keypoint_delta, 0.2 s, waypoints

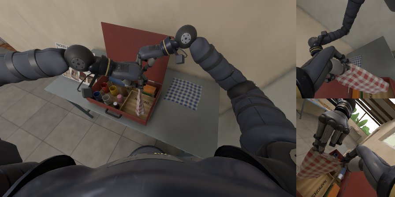R -31 330 366, -34 94 3, -94 -35 4, 0, tips 15 40 125, 24 49 125, 6 49 126, -10 43 56, -22 42 51. L -29 329 266, 34 92 18, -94 34 3, 0, tips 14 -36 125, 25 -48 125, 6 -49 125, -10 -43 56, -22 -42 51. Base. Head -3 58. Camera 727, 0 85 53, 100 0 0

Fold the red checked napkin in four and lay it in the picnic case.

R504500502499500500499500500t505537481i494482492m498481488r500500500l500500500 L503501499499500498499500498t506462481i494516492m499516490r500500500l500500500 B500500502 E500499
